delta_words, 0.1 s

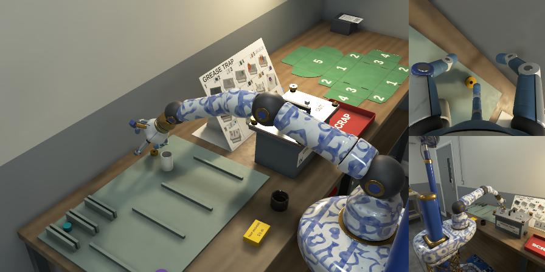R -223 989 1325, -51 77 39, 43 -17 89, 80, tips 0 -48 147, 41 24 147, -42 24 146. Base. Camera 1057, 0 59 81, 100 1 0

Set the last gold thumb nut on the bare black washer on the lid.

R left 5 down 1 near 1 tipaway 0 close 1t500500500i500500500m500500500 B500500500
